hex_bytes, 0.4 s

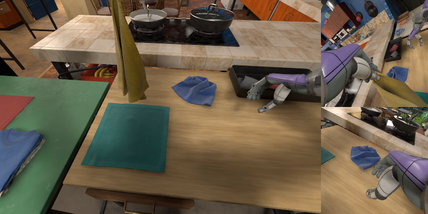R 312 334 313, -30 95 -3, -10 0 99, 41, tips 15 19 124, 21 75 125, 4 75 125, -13 75 121. L -100 57 407, 25 96 13, -87 28 -41, 0, tips 15 -41 126, 21 -54 127, 4 -51 127, -13 -47 122. Base. Head 0 49. Camera 1306, 0 75 66, 100 0 0

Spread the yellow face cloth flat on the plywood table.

8008008008008008009338008008008008008008008008008008008009348867BF7A4871932FFF800800800800800800800800800800800800800800800800800
